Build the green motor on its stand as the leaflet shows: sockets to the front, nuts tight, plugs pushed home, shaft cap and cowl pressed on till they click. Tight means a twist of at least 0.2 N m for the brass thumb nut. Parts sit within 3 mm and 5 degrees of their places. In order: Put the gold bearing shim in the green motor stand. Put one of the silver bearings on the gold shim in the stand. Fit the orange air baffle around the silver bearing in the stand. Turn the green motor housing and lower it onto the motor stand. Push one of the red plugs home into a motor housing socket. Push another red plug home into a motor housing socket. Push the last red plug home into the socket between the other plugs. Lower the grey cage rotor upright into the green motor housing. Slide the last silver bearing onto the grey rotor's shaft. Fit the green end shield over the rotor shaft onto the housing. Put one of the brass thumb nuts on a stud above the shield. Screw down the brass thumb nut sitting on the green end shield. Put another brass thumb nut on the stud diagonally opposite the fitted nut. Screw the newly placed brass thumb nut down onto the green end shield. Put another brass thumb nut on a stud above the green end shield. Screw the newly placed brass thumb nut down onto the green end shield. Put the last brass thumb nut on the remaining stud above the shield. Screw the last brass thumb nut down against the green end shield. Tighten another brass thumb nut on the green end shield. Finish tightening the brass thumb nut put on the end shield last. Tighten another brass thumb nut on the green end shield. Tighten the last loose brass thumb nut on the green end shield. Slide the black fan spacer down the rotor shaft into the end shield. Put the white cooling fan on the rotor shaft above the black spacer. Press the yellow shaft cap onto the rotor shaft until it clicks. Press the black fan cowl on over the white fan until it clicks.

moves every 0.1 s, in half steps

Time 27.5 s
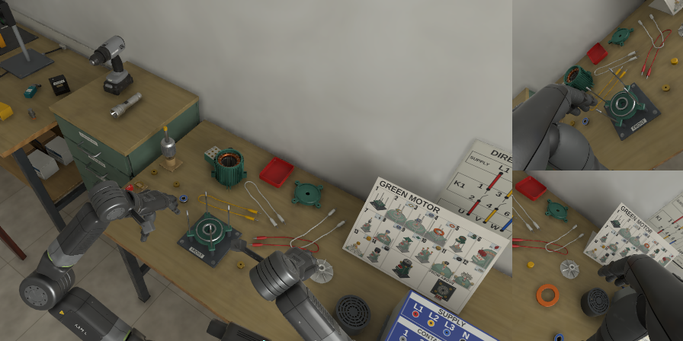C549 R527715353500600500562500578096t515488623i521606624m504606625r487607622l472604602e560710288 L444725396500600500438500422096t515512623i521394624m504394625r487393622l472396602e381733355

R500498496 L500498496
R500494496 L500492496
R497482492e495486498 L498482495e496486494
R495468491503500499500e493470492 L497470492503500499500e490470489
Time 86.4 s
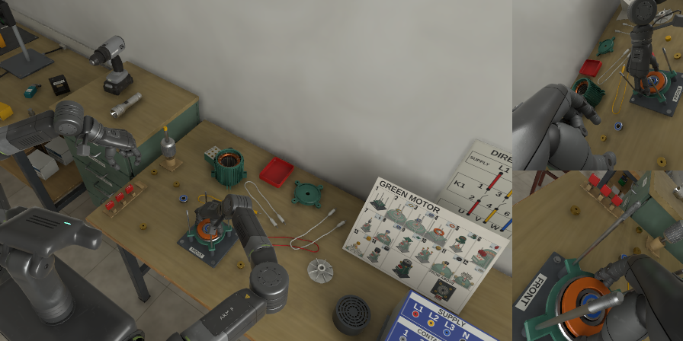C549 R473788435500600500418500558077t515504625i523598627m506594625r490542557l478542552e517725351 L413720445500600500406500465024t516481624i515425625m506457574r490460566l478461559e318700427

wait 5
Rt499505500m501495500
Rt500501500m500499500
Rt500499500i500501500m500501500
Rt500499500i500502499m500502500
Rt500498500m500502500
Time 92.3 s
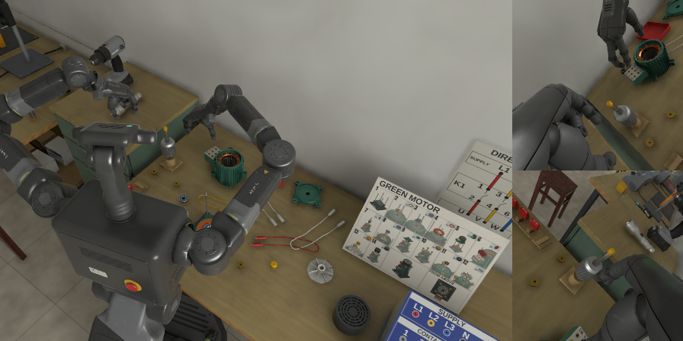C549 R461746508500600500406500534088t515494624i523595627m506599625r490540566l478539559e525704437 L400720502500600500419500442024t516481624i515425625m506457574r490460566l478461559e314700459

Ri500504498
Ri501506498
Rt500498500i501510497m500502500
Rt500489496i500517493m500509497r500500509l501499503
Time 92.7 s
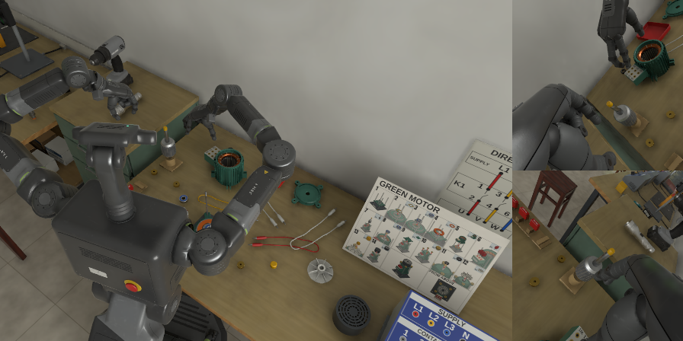C549 R461746508500600500406500534092t515492624i524599626m506600625r490540566l478538559e525704437 L400720502500600500419500442024t516481624i515425625m506457574r490460566l478461559e314700459

Rt499479491i498525487m499520491r498518537l500504525
Rt500475485i498526483m498522488r496558548l495534545
Rt499481486i498519485m498521487r497584528l491575530
Rt498490491i499511490m499514490r500567505l491581498
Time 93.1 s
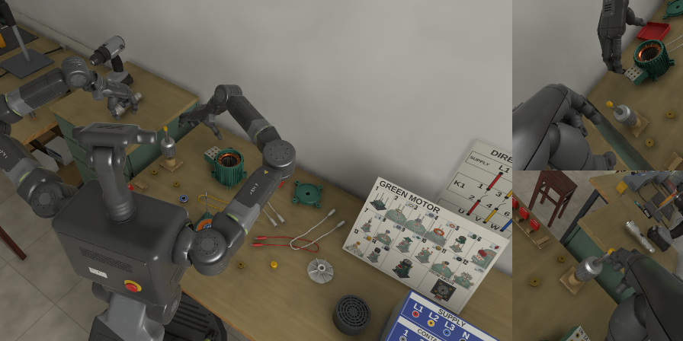C549 R461746508500600500406500534096t515467610i521627609m504626612r486606615l472590606e525704437 L400720502500600500419500442024t516481624i515425625m506457574r490460566l478461559e314700459

Rt500495495r502533492l494550483
Rt501498498m500503498r501515492l499519484
Rt502501500i500499501m500498501r500503500l502500500
R505502498500508500500t501504504i500495505m500495505r500498503
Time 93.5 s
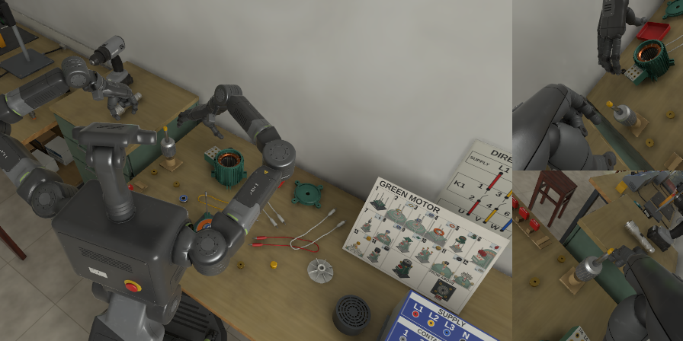C549 R461746508500600500406500535096t515465607i521629607m504629609r488627607l470621589e525704437 L400720502500600500419500442024t516481624i515425625m506457574r490460566l478461559e314700459

R512508499500520500500t500504504r500496504
R516512498500530500500t500504503i500495504m500495504r500497503
R521514498502536501500t500504503i500496503m500496503
R521516498502540501500t500505503i500496503m500498501
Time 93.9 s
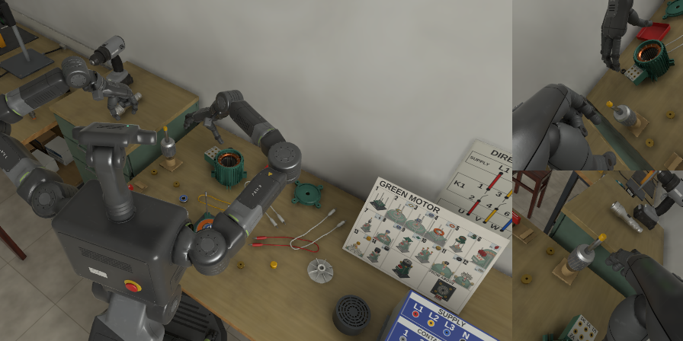C549 R465749509500600500416500555096t515470612i521623613m504623614r488623611l471618592e529703434 L400720502500600500419500442024t516481624i515425625m506457574r490460566l478461559e314700459

R521516498500540500500t500499499i500499501m500499501e518478480
R521516498500540500500t500502501i500498501m500499500
R521516498500538500500t500513507i500491504m500495502
R520516500500538500500t500501501i501500500m500499501
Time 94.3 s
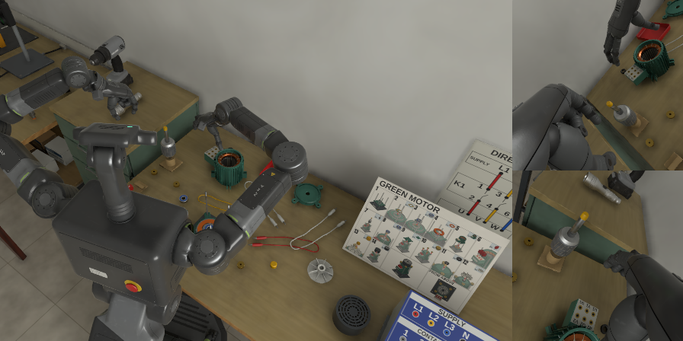C549 R469753509500600500435500576096t515477617i521617616m504621615r488623612l471618592e533699430 L400720502500600500419500442024t516481624i515425625m506457574r490460566l478461559e314700459

R520516500500540500500t500504502i500497501m500498501
R521518498500540500500t500492496i500505498m500502500
R521516498502540501500t500496498e497472492
R521518498502540501500e494472495
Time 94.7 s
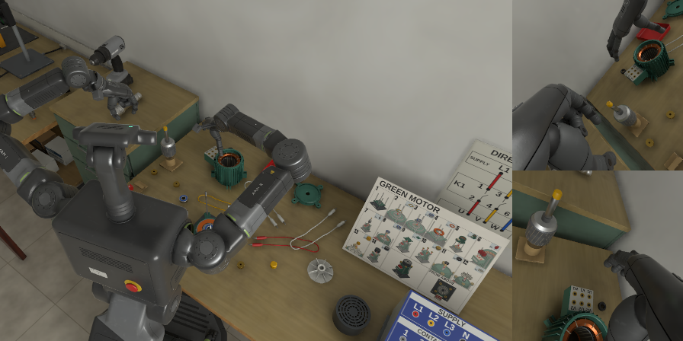C549 R473757509500600500460500592096t515472614i521621615m504622615r488623612l471618592e533694428 L400720502500600500419500442024t516481624i515425625m506457574r490460566l478461559e314700459

R518516499500540500500i500501499
R519518497498540499500
R520516500500540500500
R520516500502538501500
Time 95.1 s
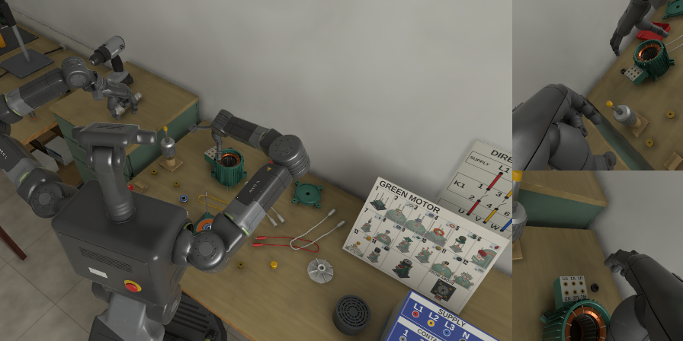C549 R476761510500600500487500599096t516472614i521622614m504622615r488623612l471618592e531691428 L400720502500600500419500442024t516481624i515425625m506457574r490460566l478461559e314700459

R522516499500540500500
R521516498500540500500e484494510
R520518500500540500500e481494513
R520516500500540500500
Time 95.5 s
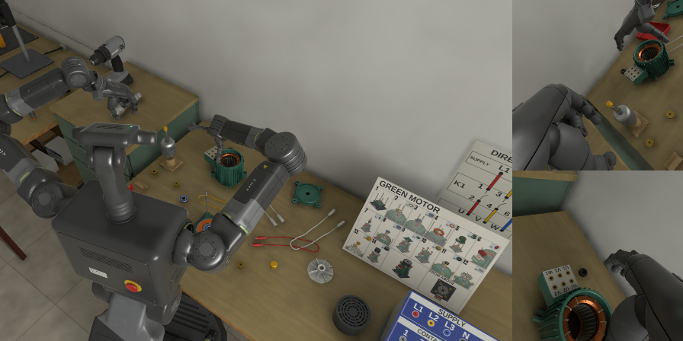C549 R481765510499600500516500599096t516472614i521622614m504622615r488623612l471618592e529690430 L400720502500600500419500442024t516481624i515425625m506457574r490460566l478461559e314700459

R520516500500540500500
R521518498500540500500
R521516498501538498500
R521516498501538498500
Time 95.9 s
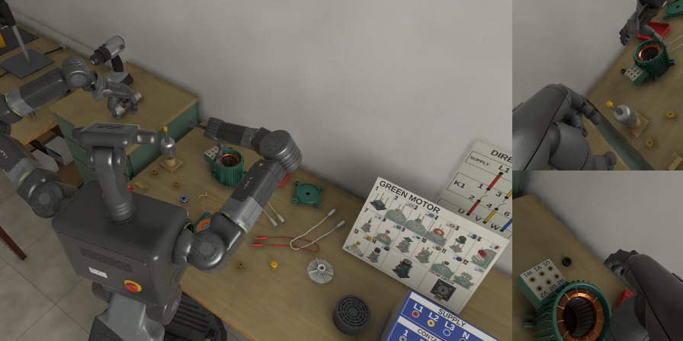C549 R485769510500600500543500590096t516472614i521622614m504622615r488623612l471618592e525691433 L400720502500600500419500442024t516481624i515425625m506457574r490460566l478461559e314700459

R520516500500538500500e476506520
R516516498500534500500e477502516
R513510499500528500500
R510506498500518500500
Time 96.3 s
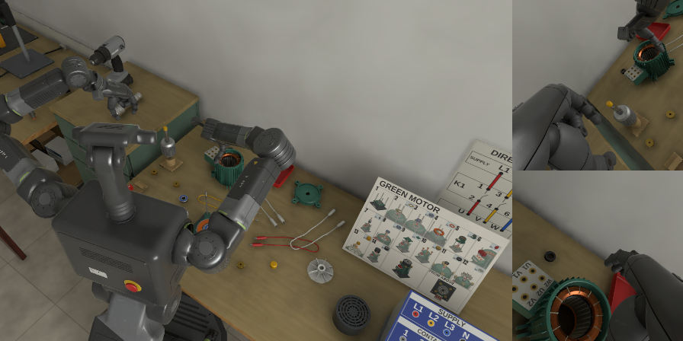C549 R488772511500600500563500578096t516472614i521622614m504622615r488623612l471618592e522692436 L400720502500600500419500442024t516481624i515425625m506457574r490460566l478461559e314700459

hold
hold
hold
R497514497
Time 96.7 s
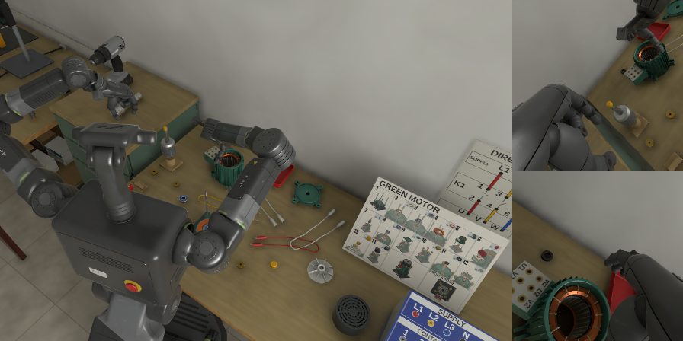C549 R488772511500600500564500577096t516472614i521622614m504622615r488623612l471618592e521692437 L400720502500600500419500442024t516481624i515425625m506457574r490460566l478461559e314700459

R495532496
R497546497
R501546498
R502544496
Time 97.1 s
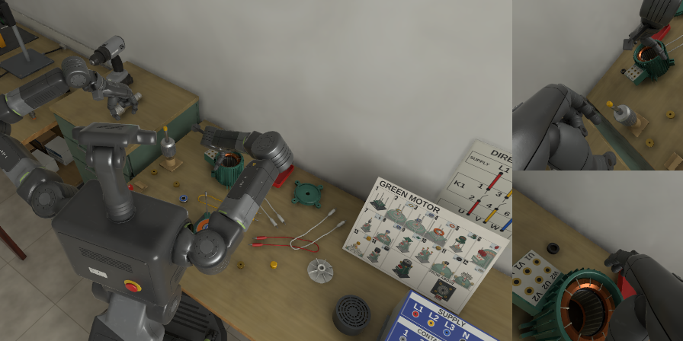C549 R487782511500600500564500577096t516472614i521622614m504622615r488623612l471618592e521698439 L400720502500600500419500442024t516481624i515425625m506457574r490460566l478461559e314700459

R502532496
R502516496
R501504498
hold
hold
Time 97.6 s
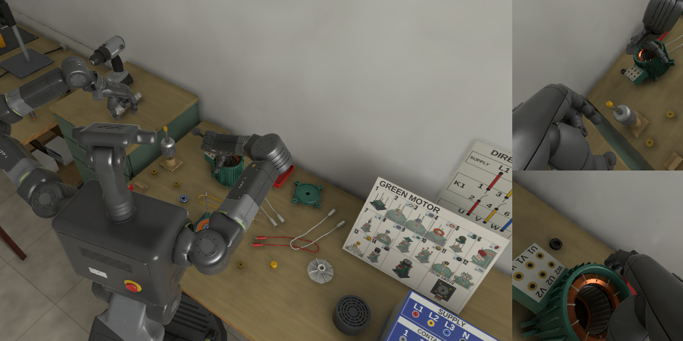C549 R487786510500600500564500577096t516472614i521622614m504622615r488623612l471618592e520701440 L400720502500600500419500442024t516481624i515425625m506457574r490460566l478461559e314700459

Rt500503502i500498502m500497502r500496503l500497503
Rt500505503i500496503m500495503r500494504l500495505
Ri500495504m500495504r500494504l500495505
Ri500495504m500495504r500494504l500495504
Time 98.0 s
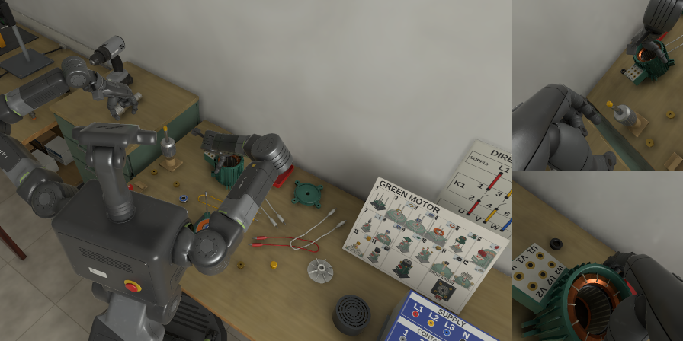C549 R487786510500600500564500577096t515475616i521618617m504617619r488617616l471613596e520701440 L400720502500600500419500442024t516481624i515425625m506457574r490460566l478461559e314700459

Rt500497498i500495503m500495503r500495503l501495504
Ri500494504m500494504r500495503l500494504
Ri500493504m500494503r500495503l500492505
Ri500499500m500495503r500495503l500494504
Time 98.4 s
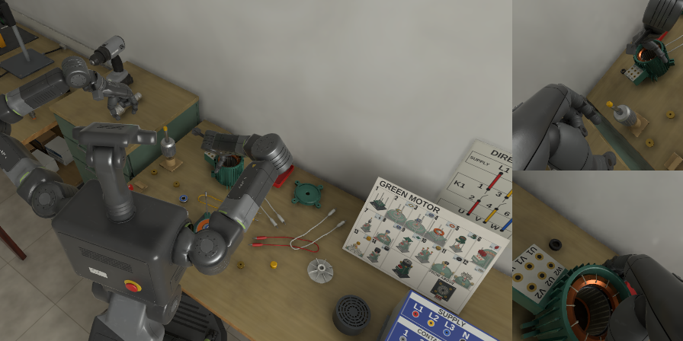C549 R488785511500600500564500577096t515473614i521614620m504610623r488611620l472604603e520701440 L400720502500600500419500442024t516481624i515425625m506457574r490460566l478461559e314700459

Rm500494502r500495503l500497502
Rm500495502r500494501
Ri500499500m499500500r500497501l500501499
Rt500516507i500490504m500495501
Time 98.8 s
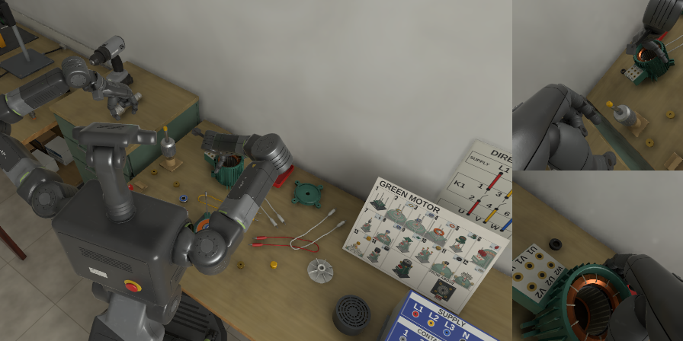C549 R488785511500600500564500577096t515473614i521613620m504609625r488605622l472601604e520701440 L400720502500600500419500442024t516481624i515425625m506457574r490460566l478461559e314700459

Rt501533511i499480506m500489501
Rt503547509i499473506m500484501
Ri499473506m500483501
Rt503542504i499470506m500479501r500498500l499502499
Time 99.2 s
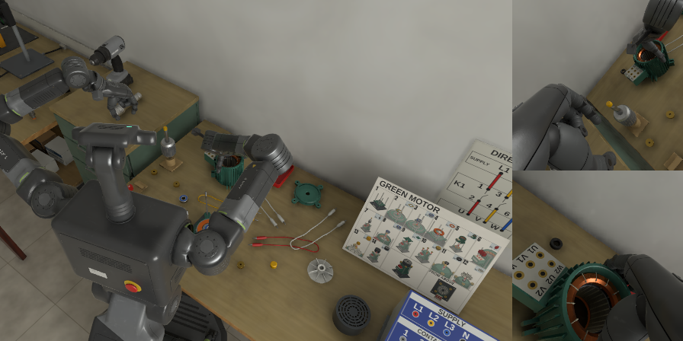C549 R487785510500600500563500577096t515485621i522611620m504609624r488606622l473600605e521700439 L400720502500600500419500442024t516481624i515425625m506457574r490460566l478461559e314700459

Ri499469506m501477502r500492502
hold
hold
R502502501501492498500e497496501
R502502501501480498500t503539503i498468506l500502499e504492495
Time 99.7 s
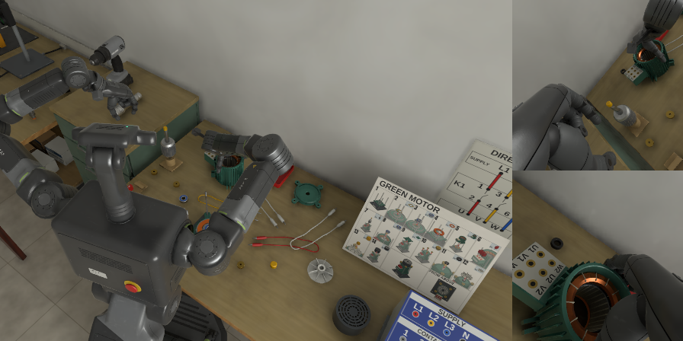C549 R487785510499600500562501579096t516485621i521611620m503609625r487605622l472600604e521700439 L400720502500600500419500442024t516481624i515425625m506457574r490460566l478461559e314700459

R501502503501468498500
R501502503501458498500t496538503r501494501
R499504502501450498500t492538503i500466507m503475501r502494501
R498504499501448498500t488537502i501465507
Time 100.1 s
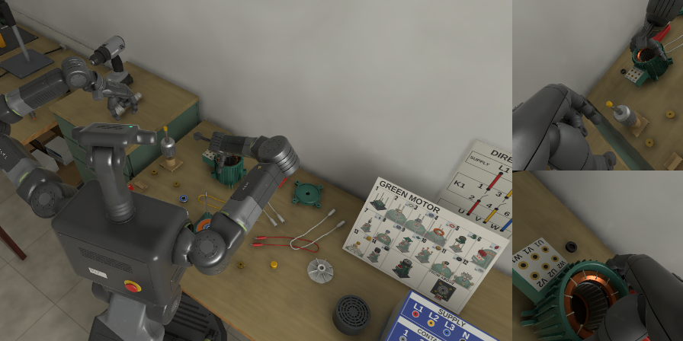C549 R488785511499600499539501592096t525485622i519613619m501610625r486604622l472602604e526699436 L400720502500600500419500442024t516481624i515425625m506457574r490460566l478461559e314700459

R500504496503448499500t485537502e539522476
R501504494503448499500t483537502m504475501r503494501
R503506493503446499500t481536502i502464507
R504506495501446498500
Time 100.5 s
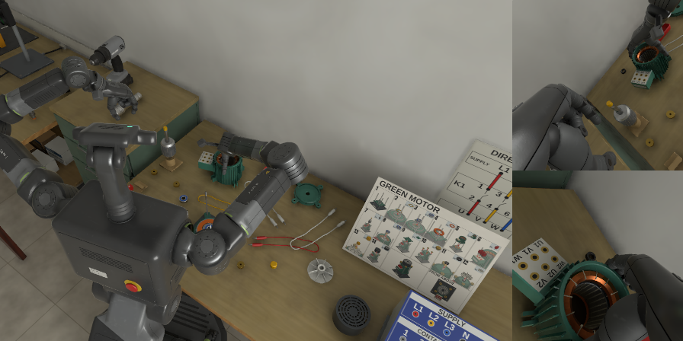C549 R487785511499600499505501600096t524486622i520613619m502610625r487605622l472602604e532702432 L400720502500600500419500442024t516481624i515425625m506457574r490460566l478461559e314700459

R505506494501446498500t481537502m505474501e523518484
R505506494503446499500e522522486
R505506494503446499500e518524489
R507506494503446499500t484537502i500464507r502492502
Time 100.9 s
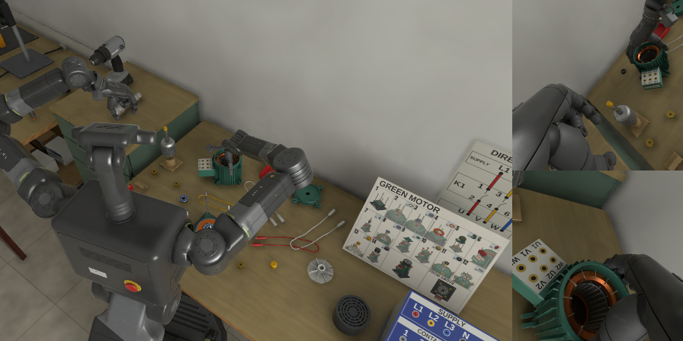C549 R487784511500600499471501596096t519485622i522613620m504610625r488605622l472602604e536704429 L400720502500600500419500442024t516481624i515425625m506457574r490460566l478461559e314700459

R506506496503446499500
R506506496503446499500
R507506494503446499500
R507506494502448501500
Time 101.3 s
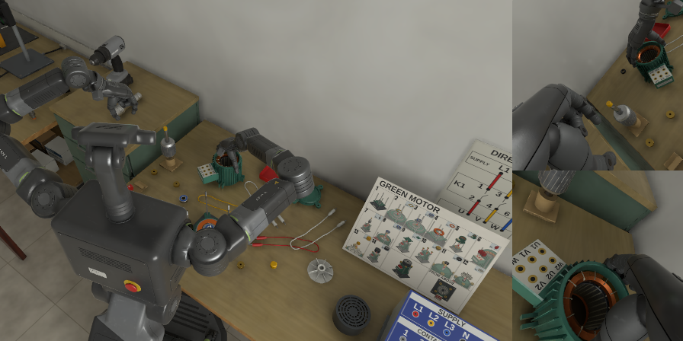C549 R487784511500600499440501580096t517485622i523612620m504610625r489605622l472602604e538712428 L400720502500600500419500442024t516481624i515425625m506457574r490460566l478461559e314700459

R506506496502456501500
R506506496502466501500t488536502
R504506495502478501500
hold
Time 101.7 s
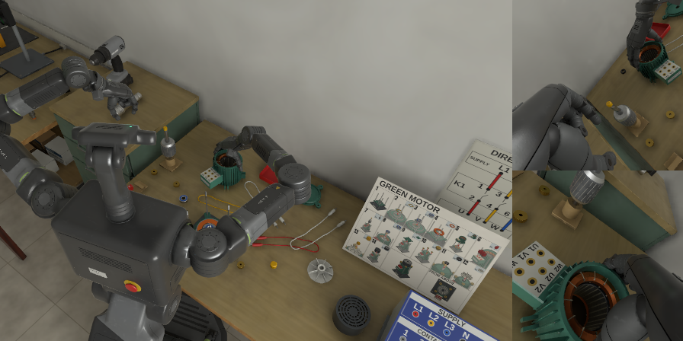C549 R487784511500600499424500565096t514485622i524612620m505610625r489606622l472602604e538719428 L400720502500600500419500442024t516481624i515425625m506457574r490460566l478461559e314700459

Rt492536503i497464507
hold
R501498498500500500500t494535503
hold
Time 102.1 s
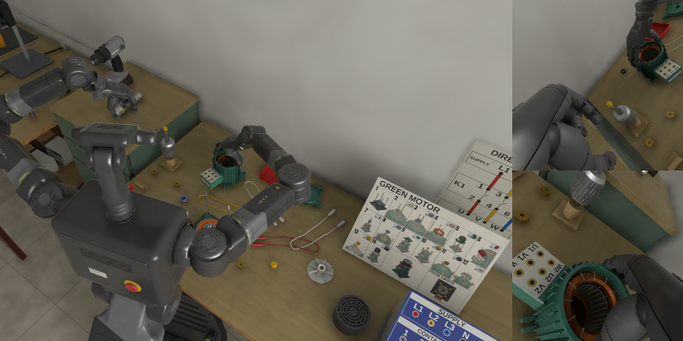C549 R487784511500600499424501565096t513484621i523612621m505610625r489606622l472602604e538719428 L400720502500600500419500442024t516481624i515425625m506457574r490460566l478461559e314700459

hold
Rt496535503i497464506
R501498498500500500500
Rt497535503r500491502
hold
Rt499535504i496464506m502474502
Ri496468506m502479502r500492502
Rt498517504i498484505m501488502r500496501
Rt500501500i501500500m500500499r500501500
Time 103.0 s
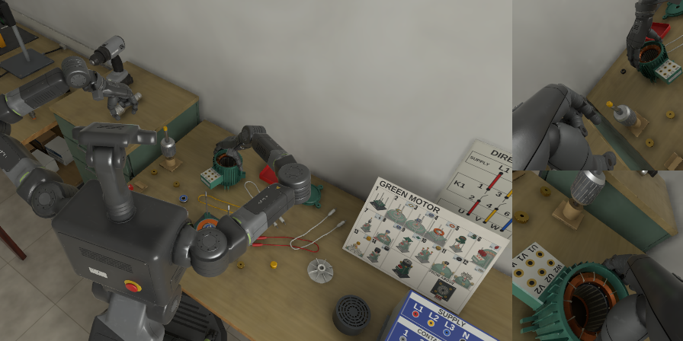C549 R487784511500600499424501565096t514483621i523612621m505610625r489605622l472602604e538719428 L400720502500600500419500442024t516481624i515425625m506457574r490460566l478461559e314700459

Rt500499500i500501500m500501499r500501499l500501500
Ri500501499m500502499r500502499l500502499
Rt500499500i500501499m500502499r500503498
Rt500499500i500502498m500503498r500504498l500504498
Rt500494496i498509493m500507495r500509495l501506496
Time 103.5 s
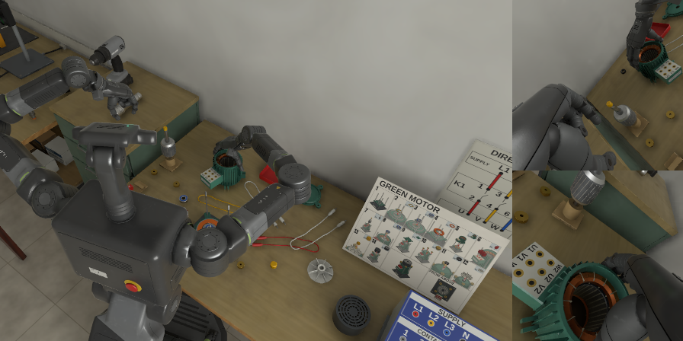C549 R487784511500600499424501565096t514480620i524615619m505613623r489609620l472604602e538719428 L400720502500600500419500442024t516481624i515425625m506457574r490460566l478461559e314700459

Rt501489492i498514489m500511491r499514491l500511492
Rt502489492i498511491m500508493l499514489
Rt499496496i499504497
Rt500501499i499498501m499501499
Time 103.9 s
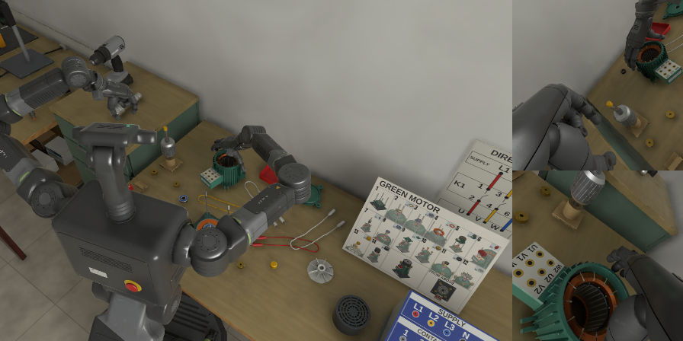C549 R487784511500600499424501565096t515469612i522628609m505623615r488622612l472617592e538719428 L400720502500600500419500442024t516481624i515425625m506457574r490460566l478461559e314700459

Rt500502501i499496503
Ri500496504
Ri500496504
hold
